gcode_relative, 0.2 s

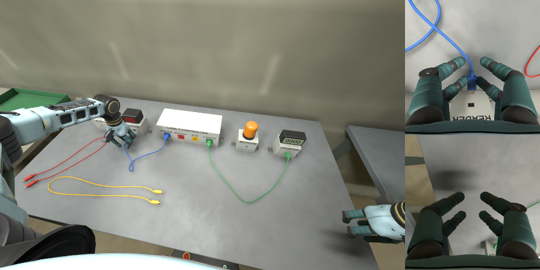R 285 -390 141, 0 0 -100, 0 100 0, 24, tips 19 -20 131, 19 20 131, -19 19 131, -19 -19 131. L 483 459 50, -5 5 -100, -2 100 5, 23, tips 19 19 131, 19 -20 131, -19 -14 130, -19 12 129. Base. Head 12 50. Camera 128 15 637, 62 13 -77, 20 -98 0

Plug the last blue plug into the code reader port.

T1 G91 G1 X0.0 Y0.0 Z0.0 A0.0 B0.0 C0.0 S23.9
T2 G91 G1 X19.5 Y-0.2 Z3.3 A-0.4 B-0.5 C0.5 S22.5
